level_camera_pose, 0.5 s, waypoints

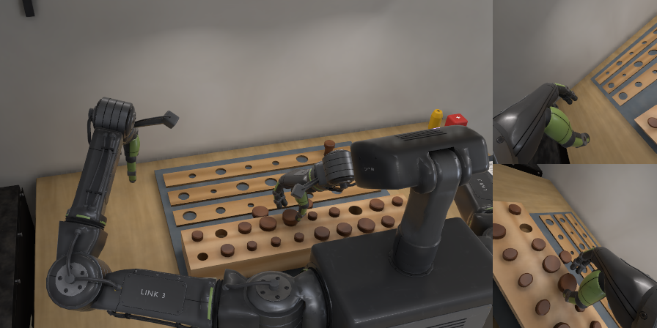R 132 918 1004, -3 100 3, -65 -4 76, 41, tips 16 18 124, 24 74 125, 6 74 125, -10 43 56, -22 42 51. L -227 754 961, -1 100 3, 18 3 -98, 71, tips 15 -4 124, 23 -89 125, 6 -90 125, -10 -40 66, -22 -39 59. Base. Camera 1035, 2 61 79, 100 -3 0
R533730501497600503435496576041t500500500i500500500m500500500r500500500l500500500 L443689490499600503518503402071t500500500i500500500m500500500r500500500l500500500 B500500500

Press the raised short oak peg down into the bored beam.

R529729506497600503435496576046t499499500i499503499m500503499r500498506l500498506 L443689490499600503517503402071t500501500 B499500500
